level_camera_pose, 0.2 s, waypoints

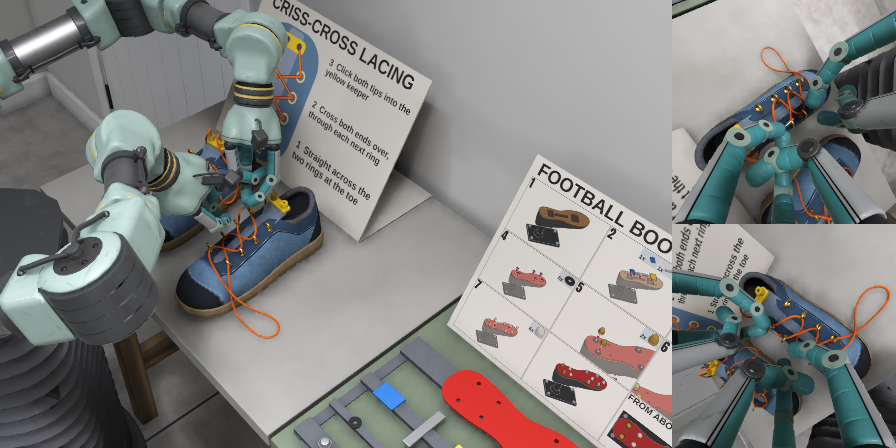R -175 856 912, 41 83 38, -56 56 -61, 18, tips 0 24 114, 12 7 147, -12 7 147. L -138 862 945, -10 89 -44, -73 -36 -58, 11, tips 0 -28 100, 5 -4 144, -5 -4 144. Base. Camera 1000, 0 70 72, 100 0 0
R456714478541583538444556439018t500500500i500500500m500500500 L466715486490589456427464442011t500500500i500500500m500500500 B500500500

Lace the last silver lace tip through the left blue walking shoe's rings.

R460711479530587539438549438018t500500499i501500500 L466715486490589456427464442021i482504488m519503488
